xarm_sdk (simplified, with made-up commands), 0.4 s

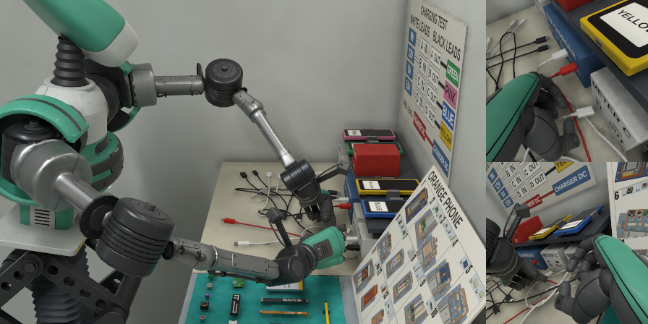R 571 -12 87, -7 93 -37, 95 18 27, 6, tips 17 31 106, 18 62 108, 6 43 74, -10 40 66, -21 39 60. L 614 166 10, 38 -6 -92, -6 -100 5, 8, tips 18 -31 106, 18 -66 108, 6 -43 74, -10 -40 66, -22 -39 59. Base. Camera 503 -1185 714, -8 93 -36, 100 8 -2
right.set_servo_cartesian([570.8, -12.0, 86.7, 144.4, -62.8, 133.4])
right.set_gripper_position(56)
right.move_thumb(17.5, 31.4, 106.4)
right.move_index(18.4, 62.3, 107.6)
right.move_middle(6.3, 43.3, 74.3)
right.move_ring(-9.6, 40.1, 66.4)
right.move_little(-20.8, 39.1, 59.7)
left.set_servo_cartesian([614.3, 166.0, 10.3, 177.2, -22.4, -2.1])
left.set_gripper_position(71)
left.move_thumb(17.6, -31.5, 106.3)
left.move_index(17.5, -65.5, 108.3)
left.move_middle(5.9, -43.4, 73.9)
left.move_ring(-10.2, -40.4, 66.2)
left.move_little(-21.6, -39.1, 59.1)
base.move(0.0, 0.0, 0.0)

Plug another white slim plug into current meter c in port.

right.set_servo_cartesian([570.7, -12.1, 86.8, 144.4, -62.8, 133.4])
right.set_gripper_position(58)
right.move_index(18.3, 62.4, 107.7)
right.move_middle(6.2, 43.4, 74.9)
right.move_ring(-9.7, 39.5, 66.0)
right.move_little(-20.6, 39.1, 59.7)
left.set_servo_cartesian([610.7, 166.4, 20.0, 177.1, -22.4, -1.6])
left.set_gripper_position(62)
left.move_thumb(17.6, -31.6, 106.3)
left.move_index(17.4, -63.3, 108.1)
left.move_middle(5.8, -43.4, 74.1)
left.move_ring(-10.4, -40.7, 65.7)
left.move_little(-21.4, -39.1, 59.2)
